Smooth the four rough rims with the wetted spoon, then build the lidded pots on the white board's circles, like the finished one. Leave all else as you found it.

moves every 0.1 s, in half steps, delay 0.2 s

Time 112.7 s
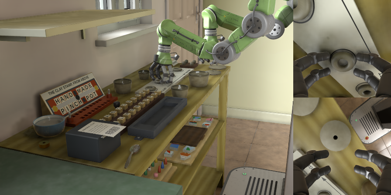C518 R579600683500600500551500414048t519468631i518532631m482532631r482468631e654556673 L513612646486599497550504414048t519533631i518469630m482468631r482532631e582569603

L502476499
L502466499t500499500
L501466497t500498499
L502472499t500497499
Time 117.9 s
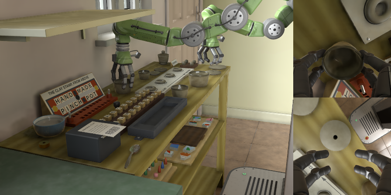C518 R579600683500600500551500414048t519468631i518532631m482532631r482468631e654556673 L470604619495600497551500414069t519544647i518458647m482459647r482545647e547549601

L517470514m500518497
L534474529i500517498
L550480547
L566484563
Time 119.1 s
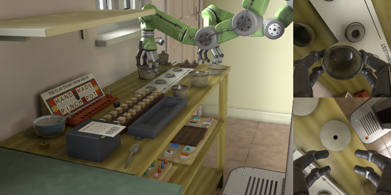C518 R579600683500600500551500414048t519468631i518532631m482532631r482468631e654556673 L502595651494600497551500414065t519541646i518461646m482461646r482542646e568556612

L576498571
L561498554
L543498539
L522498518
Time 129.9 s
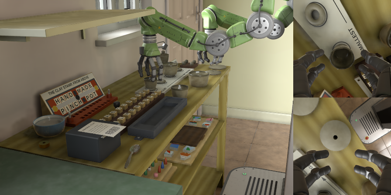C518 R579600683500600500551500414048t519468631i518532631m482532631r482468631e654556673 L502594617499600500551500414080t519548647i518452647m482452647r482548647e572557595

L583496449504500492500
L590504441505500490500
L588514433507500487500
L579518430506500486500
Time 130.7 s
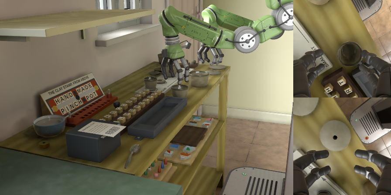C518 R579600683500600500551500414048t519468631i518532631m482532631r482468631e653556673 L530595596511599508551501414080t519548647i518452647m482452647r482549647e597553584

L502500499
hold
hold
hold
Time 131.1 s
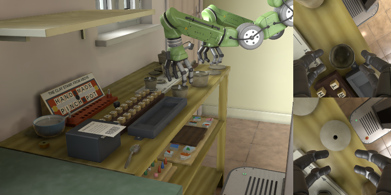C518 R579600683500600500551500414048t519468631i518532631m482532631r482468631e653556673 L532595594513599508551500414080t519548647i518452647m482452647r482549647e598551584

L500518500t500494500i500505500m500505500r500495500
L499538498
Re500502500 L499546498m500505500e504522499
L500540500t500496500i500505500m500505500r500495500e506512500
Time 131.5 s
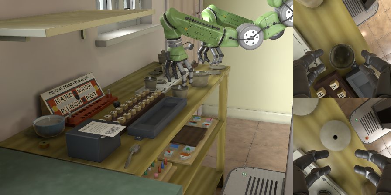C518 R579600683500600500551500414048t519468631i518532631m482532631r482468631e653556673 L531597594513599508551500414079t519547647i518452647m482452647r482548647e598552584

L502528499t500496500i500505500m500505500r500495500e506508500
L502516499t500496500i500505500m500505500r500495500e504504501
L502506499t500495500i500505500m500505500r500495500e502500499
Lt500495500i500505500m500505500r500495500e502500499
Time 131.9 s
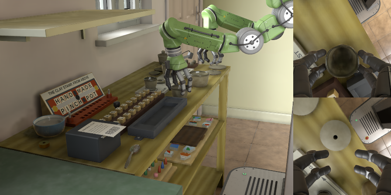C518 R579600683500600500551500414048t519468631i518532631m482532631r482468631e653556673 L531606594514599508551500414064t519540647i518459647m482459647r482541647e599555584

Lt500495500i500505500m500505500r500495500
Lt500495500i500505500m500505500r500495500
Lt499500500i500500499m500505500r500495500
Lt500501500m500499500r500495500
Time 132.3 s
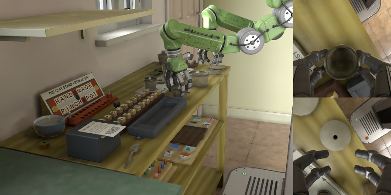C518 R579600683500600500551500414048t519468631i518532631m482532631r482468631e653556673 L531606594514599508551500414055t519535647i518464647m482464647r482535647e599555584

Lt500496499i500506499m500505499r500496499
L503498501t500490498i500513498m500512498r500490498
Lt500487497i500519496m500519496r500483495
Lt500487497r500482495
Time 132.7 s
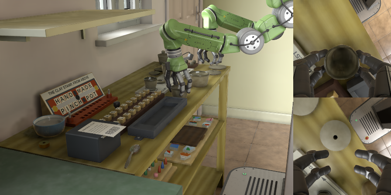C518 R579600683500600500551500414048t519468631i518532631m482532631r482468631e653556673 L531606594514599508551500414054t518535647i518464646m482465647r482533647e599556584

Lr500483496
Lt500488498
L502494499i500518497
L502488499
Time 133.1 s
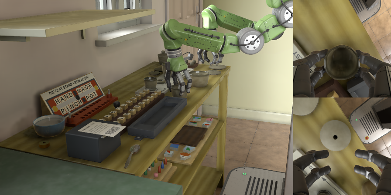C518 R579600683500600500551500414048t519468631i518532631m482532631r482468631e653556673 L531606594514599508551500414052t519533646i518466646m482466646r482532646e599556584

L501480504
L499472511
L492472530
L483480553
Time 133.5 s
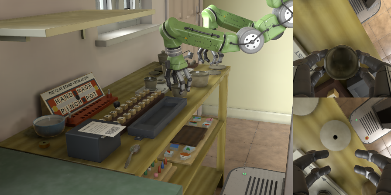C518 R579600683500600500551500414048t519468631i518532631m482532631r482468631e653556673 L531604594513599508551500414052t519533646i518466646m482466646r482532646e599554584

L474486577
L467486596e451494526
L465486603e447488531
L467484604e447490537
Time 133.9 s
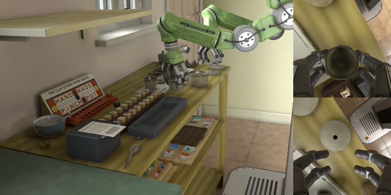C518 R579600683500600500551500414048t519468631i518532631m482532631r482468631e653556673 L527600607514599508551500414052t519533646i518466646m482466646r482532646e591552588

L471486590e452492536
L480488569
L488492541
hold
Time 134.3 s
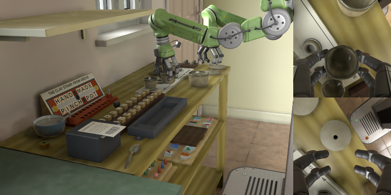C518 R579600683500600500551500414048t519468631i518532631m482532631r482468631e653557673 L520597627514599507551499414052t519533646i518466646m482466646r482532646e581550595

L501498502
hold
hold
L496498514
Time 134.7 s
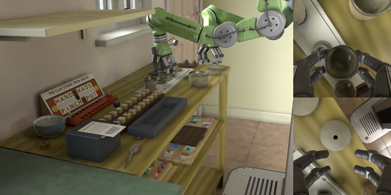C518 R579600683500600500551500414048t519468631i518532631m482532631r482468631e653557673 L519597631514599508551500414052t519533646i518466646m482466646r482532646e580550596

L489498531
L482498550
L480498558
L483500553
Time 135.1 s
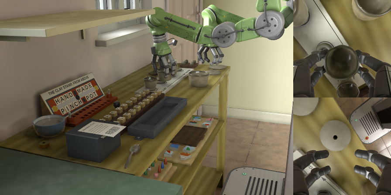C518 R579600683500600500551500414048t519468631i518532631m482532631r482468631e653557673 L518597634514599508551500414052t519533646i518466646m482466646r482532646e578550597

L488504537
L494508521
L498512507
L501514502
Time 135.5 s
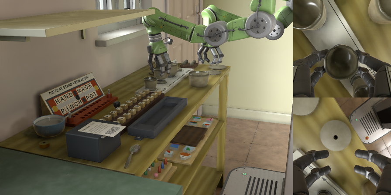C518 R579600683500600500551500414048t519468631i518532631m482532631r482468631e653557673 L514598645514599508551500414052t519533646i518466646m482466646r482532646e572550604

L502512499
hold
hold
hold
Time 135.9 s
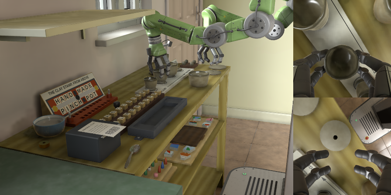C518 R579600683500600500551500414048t519468631i518532631m482532631r482468631e653557673 L513601646514599508551500414052t519533646i518466646m482466646r482532646e572552604

Rt500499502i500502502m500502502r500498502
Rt500491509i500510510m500511510r500489510
Rt500476515i500525515m500526515r500474515
Rt500467513i500531513m500531513r500469513
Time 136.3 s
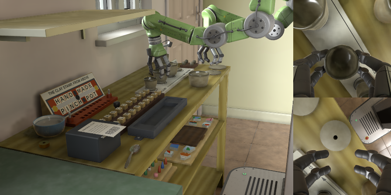C518 R579600683500600500551500414049t519467631i518533631m482532631r482467631e653557673 L513601645513599508551500414052t519533646i518466646m482466646r482532646e572552604

Rt499472507i500526507m500525507r500475507
Rt499483501i500518501m500517501r500483501
Rt500492499
hold
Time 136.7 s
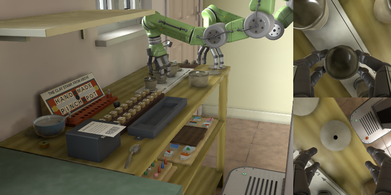C518 R579600683500600500551500414121t518432648i518568647m482568647r482432647e653557673 L513601645513599508551500414052t519533646i518466646m482466646r482532646e572552604

hold
Rt500507500i500494500m500494500r500506500 L502500499t500494499i500509498m500509499r500492499
Rt500510500i500488500m500488500r500512500 L502502499t500501500i500501500m500501500r500499500
Rt500506501i500497501m500498501r500502501 Li500499500m500499500r500501500
